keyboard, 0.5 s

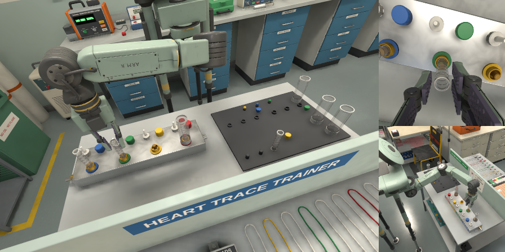R -278 383 330, 0 100 0, 88 0 47, 28. Base. Camera 521, -8 71 70, 99 11 0

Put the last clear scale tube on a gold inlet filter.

> d47 r59 w3 z4
